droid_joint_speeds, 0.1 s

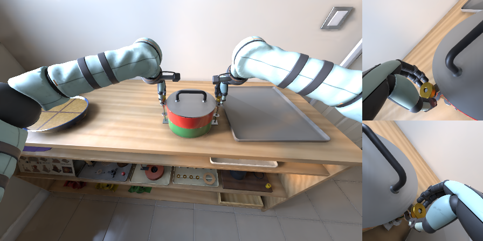R joints 103 54 -66 91 96 -92 81, 642 -115 139, 0 -1 -100, 99 12 0, 31, tips 12 18 104, 20 62 105, 5 61 105. L joints 106 53 -70 90 96 -99 97, 642 116 137, -1 0 -100, -100 -9 1, 32, tips 12 -17 105, 20 -61 105, 5 -62 105. Torso joints 150. Base. Head 4 29. Camera 218 6 415, 72 6 -69, 7 -100 -2

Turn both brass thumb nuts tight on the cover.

[-0.41, -0.04, 0.62, -0.50, 0.91, 0.44, -2.85, 0.60, 0.000, 0.000, 0.000, 0.000, 0.000, 0.000, 0.000, 0.000, 0.000, 0.52, -0.45, -0.68, -0.53, 0.77, -1.00, 2.10, 0.61, 0.000, 0.000, 0.000, 0.000, 0.000, 0.000, 0.000, 0.000, 0.000, 0.000, 0.000, 0.000, 0.00, 0.00, 0.00]
